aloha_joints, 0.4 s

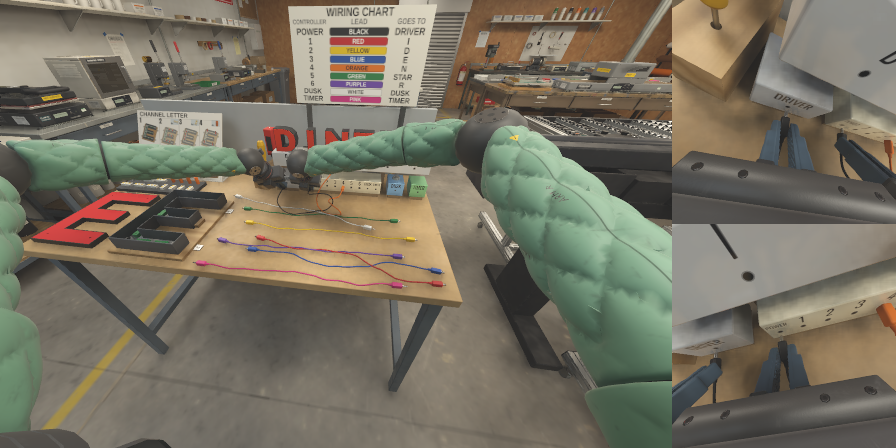R joints 100 1 -112 76 -118 59 -89, 943 239 911, 64 7 -76, 1 -100 -8, 12. L joints 103 55 -116 97 -111 37 -119, 940 353 912, 64 -20 -74, 0 -97 26, 12. Torso joints 600. Base. Head 8 38. Camera 150 18 1370, 77 11 -63, 14 -99 0
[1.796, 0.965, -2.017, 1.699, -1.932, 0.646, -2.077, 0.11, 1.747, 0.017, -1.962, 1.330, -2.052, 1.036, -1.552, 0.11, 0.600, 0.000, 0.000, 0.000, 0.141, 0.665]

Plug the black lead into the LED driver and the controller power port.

[1.790, 0.951, -2.014, 1.675, -1.916, 0.641, -2.093, 0.00, 1.741, 0.012, -1.960, 1.303, -2.044, 1.027, -1.573, 0.00, 0.600, 0.000, 0.000, 0.000, 0.141, 0.665]
